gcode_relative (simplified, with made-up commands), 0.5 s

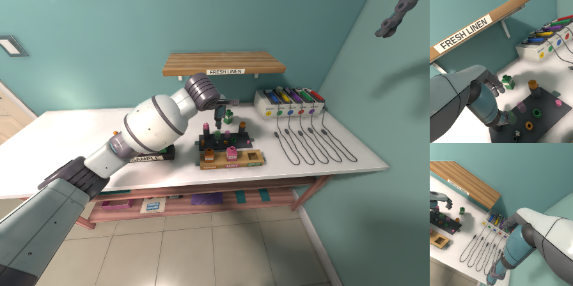R 556 -464 464, 0 0 -100, 100 0 0, 119, tips 21 -14 152, 30 130 154, 6 130 155. L 767 -83 119, 12 -12 -99, -96 22 -15, 51, tips 21 -22 153, 34 -93 154, 9 -94 154. Base. Head -5 45. Camera 229 -8 513, 70 -7 -71, -10 -100 0

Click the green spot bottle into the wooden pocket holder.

T2 G91 G1 X95.3 Y-45.9 Z-2.6 A-8.6 B2.2 C30.8 S51.0
